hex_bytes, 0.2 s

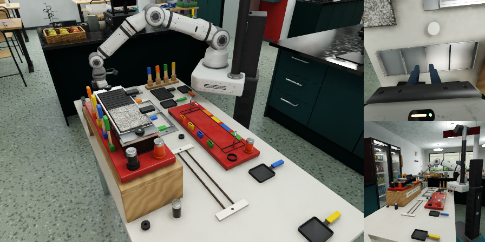R -442 651 1197, 0 100 0, 51 0 -86, 25. Base. Camera 719, 0 56 83, 100 0 0

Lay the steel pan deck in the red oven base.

7FC84A9907F08187C7C5E800800800
